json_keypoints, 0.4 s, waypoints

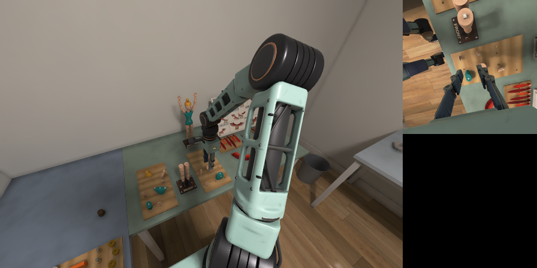R 436 -141 149, 0 0 -100, 100 1 0, 43. Base. Camera -3 99 765, 70 -32 -64, -41 -91 0
{"arm": {"points": [436.3, -140.5, 269.5, 404.5, -141.2, 149.6, 467.3, -140.5, 149.4]}, "base": [0.0, 0.0, 0.000]}

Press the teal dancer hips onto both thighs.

{"arm": {"points": [411.9, -207.7, 205.5, 381.0, -209.6, 85.4, 443.7, -208.4, 85.6]}}
